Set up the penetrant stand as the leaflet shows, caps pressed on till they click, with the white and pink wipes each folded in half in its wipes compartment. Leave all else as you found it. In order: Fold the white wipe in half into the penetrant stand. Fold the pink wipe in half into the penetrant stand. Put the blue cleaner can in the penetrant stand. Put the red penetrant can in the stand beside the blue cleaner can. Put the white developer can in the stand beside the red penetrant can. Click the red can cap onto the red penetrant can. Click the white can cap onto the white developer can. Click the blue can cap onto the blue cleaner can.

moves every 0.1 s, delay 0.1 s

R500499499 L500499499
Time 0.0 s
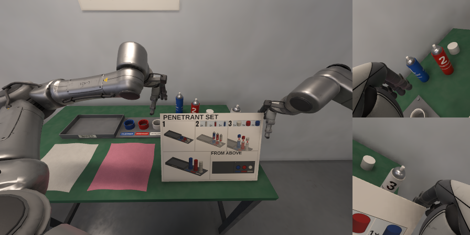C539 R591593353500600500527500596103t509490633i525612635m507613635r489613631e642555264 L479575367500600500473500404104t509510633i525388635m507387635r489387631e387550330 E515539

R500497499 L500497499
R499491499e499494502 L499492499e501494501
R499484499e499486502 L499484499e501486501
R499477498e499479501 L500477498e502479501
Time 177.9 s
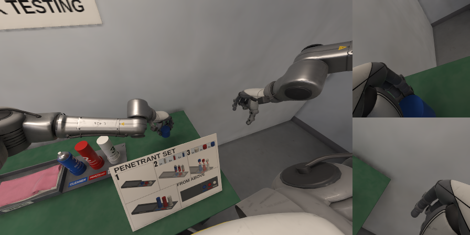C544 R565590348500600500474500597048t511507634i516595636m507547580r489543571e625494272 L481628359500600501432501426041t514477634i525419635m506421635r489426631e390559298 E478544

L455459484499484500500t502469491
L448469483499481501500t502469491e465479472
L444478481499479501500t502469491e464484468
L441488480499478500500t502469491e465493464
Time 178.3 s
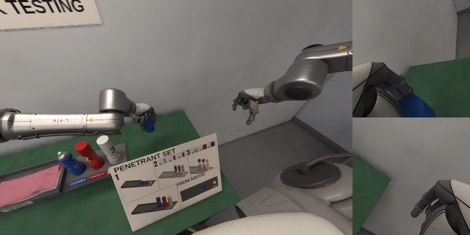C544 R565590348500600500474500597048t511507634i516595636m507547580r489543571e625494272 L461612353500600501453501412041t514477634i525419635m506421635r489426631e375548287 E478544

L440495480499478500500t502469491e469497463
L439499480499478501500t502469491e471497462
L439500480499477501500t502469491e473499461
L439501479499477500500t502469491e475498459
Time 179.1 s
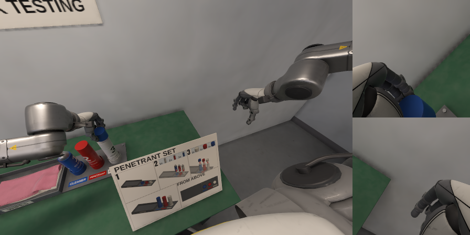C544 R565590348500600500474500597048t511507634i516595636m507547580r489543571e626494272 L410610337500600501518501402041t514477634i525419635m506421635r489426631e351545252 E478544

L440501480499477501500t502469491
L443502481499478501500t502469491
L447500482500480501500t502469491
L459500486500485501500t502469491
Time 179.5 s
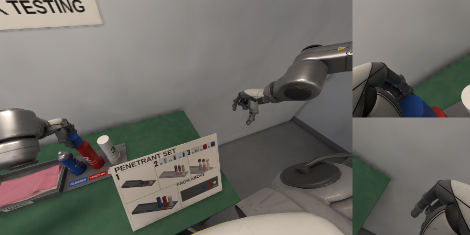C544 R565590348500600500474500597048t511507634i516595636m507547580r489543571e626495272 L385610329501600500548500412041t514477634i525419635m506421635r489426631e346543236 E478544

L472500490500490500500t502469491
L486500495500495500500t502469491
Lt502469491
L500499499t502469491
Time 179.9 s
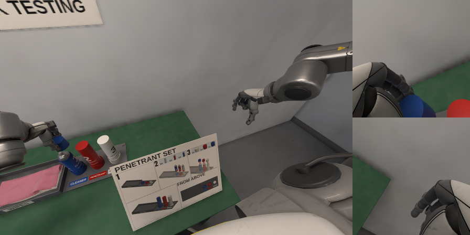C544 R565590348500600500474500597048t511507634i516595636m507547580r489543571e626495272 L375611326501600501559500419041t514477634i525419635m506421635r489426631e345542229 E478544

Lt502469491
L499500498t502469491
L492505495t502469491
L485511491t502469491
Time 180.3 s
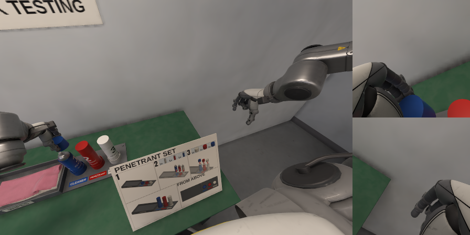C544 R565590348500600500474500597048t511507634i516595636m507547580r489543571e626495272 L374611326500600500559500419041t514477634i525419635m506421635r489426631e345542229 E478544

L486516491t502469491e500504493
L492519494t502469491e501505500
L497520497t502469491e501509504
L499519499t502469491
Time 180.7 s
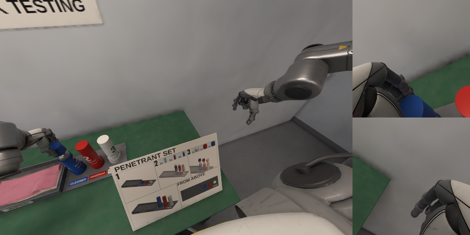C544 R565590348500600500474500597048t511507634i516595636m507547580r489543571e626494272 L369618323500600500559500419041t514478634i525419635m506421635r489426631e344542226 E478544

L500517499t502469491m500513497
L501514499t502468491
L500511499t502468491
L500509498t502468490
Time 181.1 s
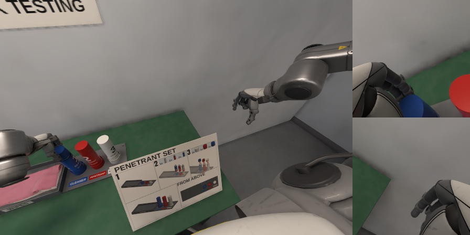C544 R565590348500600500474500597048t511507634i516595636m507547580r489543571e626494272 L369625323500600500559500419043t514478634i525419635m507420636r489426631e344547227 E478544

L501509498t502468490
L501511498t502468490
L500510499t502468491
Lt503467491m500512497
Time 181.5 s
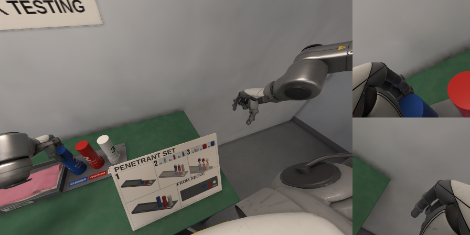C544 R565590348500600500474500597048t511507634i516595636m507547580r489543571e625495273 L369627324500600501559501419043t514479634i525419635m507420636r489426631e343549228 E478544

Lt503467491
Lt503467491
L500508498t503467491
L500503498t503467491
L500497498t503467491
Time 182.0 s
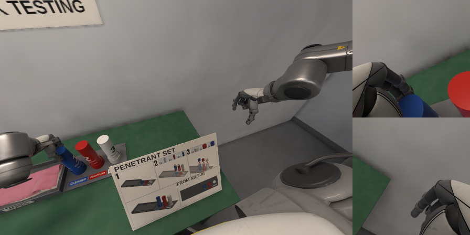C544 R565590349500600500474500597048t511507634i516595636m507547580r489543571e625495273 L369627324500600501559501419043t514479634i525419635m507420636r489426631e344549228 E478544

L501493498t503467491
L501489498t503467490
L501490498t503466490
L501494498t503466490
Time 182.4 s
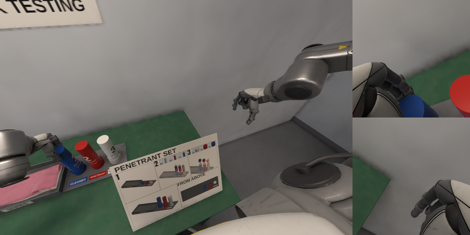C544 R565590348500600500474500597048t511507634i516595636m507547580r489543571e626494272 L369624323500600500559500419043t514479634i525419635m507420636r489426631e344547226 E478544

Lt503467490
Lt503467490
L500500499t503466490i498519496
L500502499t503467490
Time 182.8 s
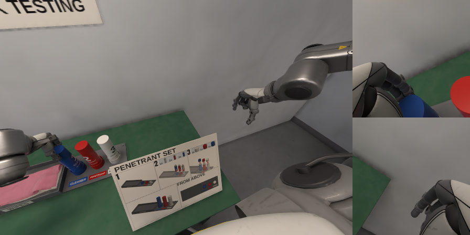C544 R565590348500600500474500597048t511507634i516595636m507547580r489543571e626494272 L369624323500600501559500419043t514479634i525419635m507420636r489426631e344547226 E478544

L500505498t503467490m499513496
L501505498t503467490
L501504499t502475494i499515497m500510497
Lt501491499i500505500m501503500
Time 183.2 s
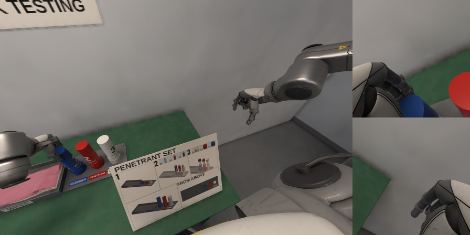C544 R565590348500600500474500597048t511507634i516595636m507547580r489543571e626494272 L369626323500600501559500419043t514479634i525418635m506420636r489426631e344548226 E478544

L501498499t500501500i500499500m501500500
Lm500499500r500499500
L500499499i500499500r500498500
Lt500500499m500499500
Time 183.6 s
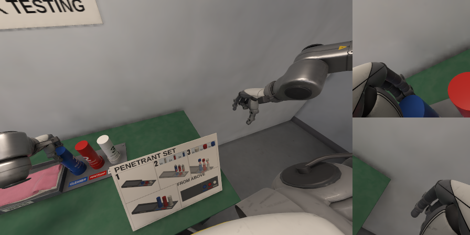C544 R565590348500600500474500597048t511507634i516595636m507547580r489543571e626494272 L369626323500600500559500419047t513481634i525417636m507419636r489426631e344548226 E478544

Lt500502500i500497500m500497500r500496500
Lt499507500i499494500m500493500r500491500
Lt499509500i499490499m500491499r500487500
Lt498509500i500490500m500490499r500486500
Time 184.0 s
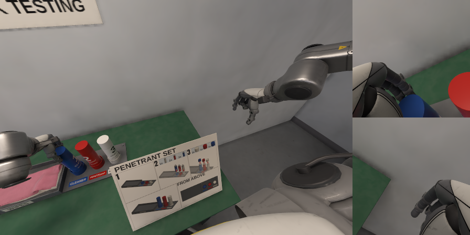C544 R565590348500600500474500597048t511507634i516595636m507547580r489543571e626494272 L369626323500600500559500419056t513485634i525412636m507414636r489419631e344548227 E478544

Lt499507500i500492500m500493499r500488500
Li500497500m500496500
Lr500496500e500506500
Li500502500e500519497
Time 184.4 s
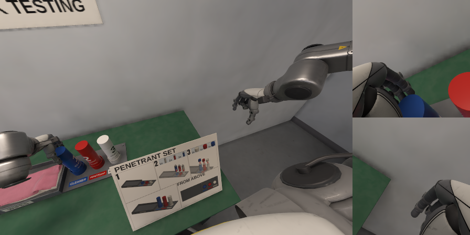C544 R565590348500600500474500597048t511507634i516595636m507547580r489543571e626494272 L369626323500600500559500419073t511493634i525403636m507405635r489405631e344548227 E478544

Le500528493
Li500501500e501533492
Le503536494
Le505538495
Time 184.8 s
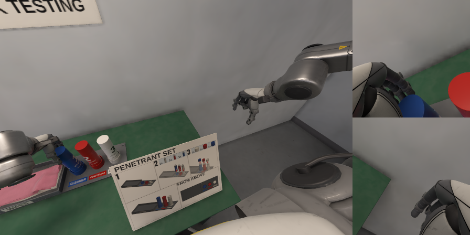C544 R565590348500600500474500597048t511507634i516595636m507547580r489543571e626494272 L369626323500600500559500419072t511494634i525405636m507405635r489404631e344558224 E478544

L501500499e506538495
Le509542497
Le512545498
Le515547500
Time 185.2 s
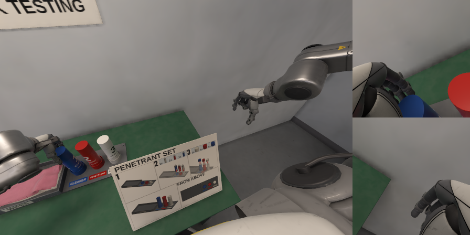C544 R565590348500600500474500597048t511507634i516595636m507547580r489543571e626494272 L369626323501600500559500419072t511494634i525405635m507405635r489404631e346575221 E478544

Le518547502
Le522548505
Le526548507
L500496499e524539510
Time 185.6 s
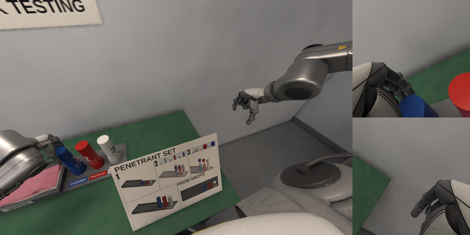C544 R565590348500600500474500597048t511507634i516595636m507547580r489543571e626494272 L369626323501600500559500419072t511494634i525405635m507405635r489404631e354595220 E478544

L500487499e511517510
L502477497
L504468492
L507465483
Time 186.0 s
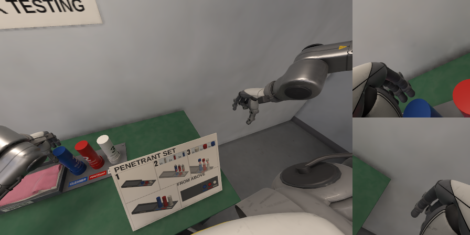C544 R565590348500600500474500597048t511507634i516595636m507547580r489543571e626494272 L370619322500600501559500419072t511494634i525405635m507405635r489404631e359603223 E478544

L511470471
L515477462
L515482460499500500500
L514484467499500500500e501503489
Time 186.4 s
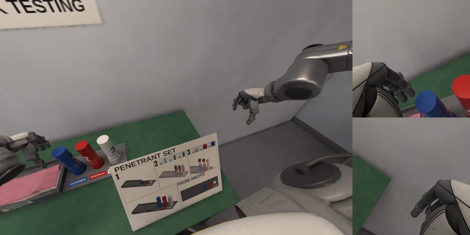C544 R565590348500600500474500597048t511507634i516595636m507547580r489543571e626494272 L374607310500600501559501419072t511494634i525405635m507405635r489404631e356599219 E478544

L509489478e527540513
L504496488e534548523
Le520526515
hold
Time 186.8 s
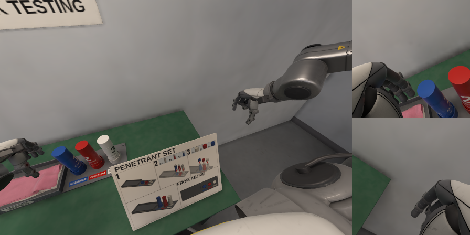C544 R565590348500600500474500597048t511507634i516595636m507547580r489543571e626494272 L377604302500600501559501419072t511494634i525405635m507405635r489404631e364611220 E478544

L500499498
hold
hold
hold
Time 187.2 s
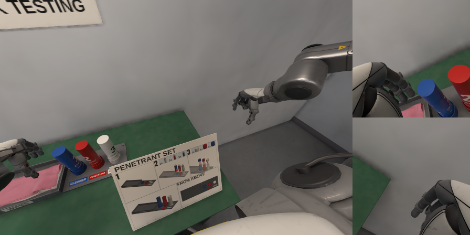C544 R565590348500600500474500597048t511507634i516595636m507547580r489543571e626494272 L378604302500600500559500419072t511494634i525405635m507405635r489404631e365612221 E478544

hold
hold
hold
hold
